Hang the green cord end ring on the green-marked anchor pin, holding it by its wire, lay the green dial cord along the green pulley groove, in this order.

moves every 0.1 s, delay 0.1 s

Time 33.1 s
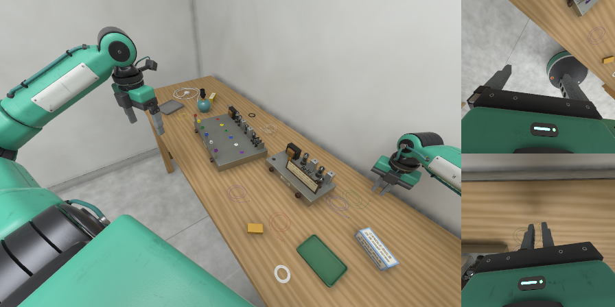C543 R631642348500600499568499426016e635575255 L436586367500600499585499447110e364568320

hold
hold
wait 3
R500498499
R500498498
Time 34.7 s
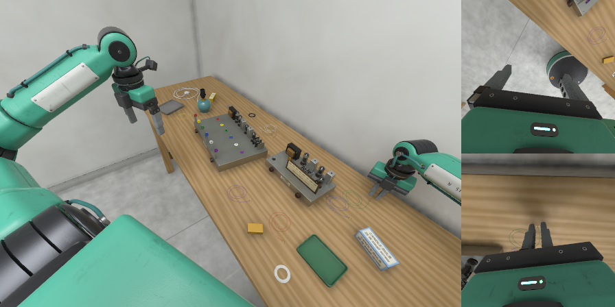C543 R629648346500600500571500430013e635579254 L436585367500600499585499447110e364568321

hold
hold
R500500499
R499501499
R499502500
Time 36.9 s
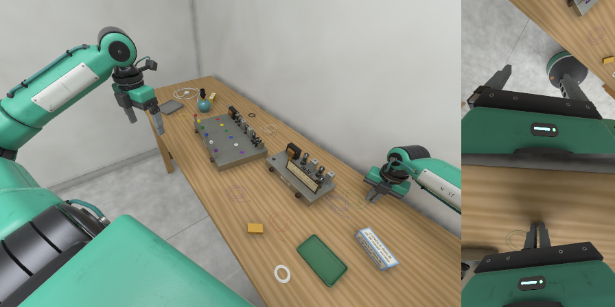C543 R628652346500600500572499431007e635580254 L436585367500600499585499447110e364568321

R499487499
R499474499501501500496
R498453499501502501500
R496430499501503501500
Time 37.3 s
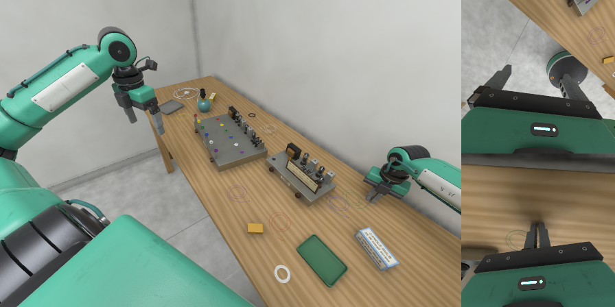C543 R628652346500600499572499431006e635580254 L436585367500600499585499447110e364568321

R495404498501504501500
R493378498501505500500
R491351497501506500500
R503522502503501500508
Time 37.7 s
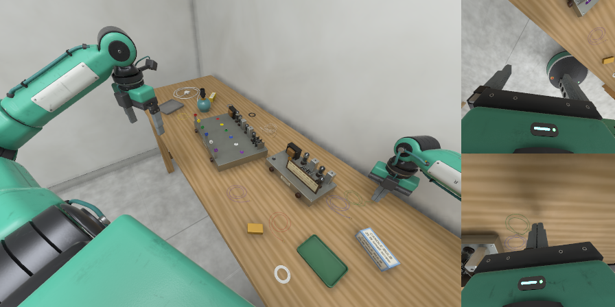C543 R627627346500600502569501428000e638568252 L436585367500600499585499447110e364568320

hold
R500535493
hold
hold
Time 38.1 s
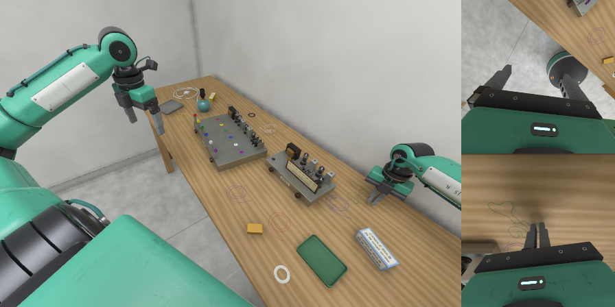C543 R625648341496600493568498427006e635579253 L436586367500600499585499447110e364568320

R499490498504502497510
R501485500507507495500
R502487499505516496500
R501493498502524499500
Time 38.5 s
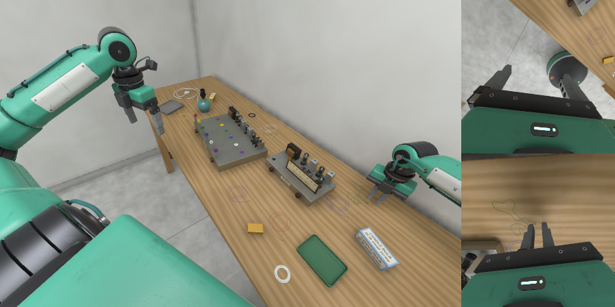C543 R625644342501600500559499419016e638576250 L436585367500600499585499447110e364568321

R500495498500529500500
R499495498500532500500
R499494497500533500500
R500494496500533500500
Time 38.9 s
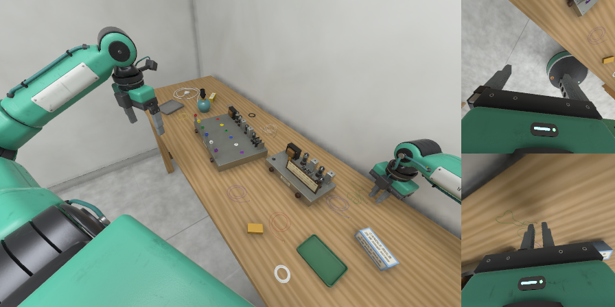C543 R625642341501600500517500401016e639576249 L436586367500600499585499447110e364568320

R500495496500533500500
R499496496500533500500
R499498497500533500500
R500499498500533500500
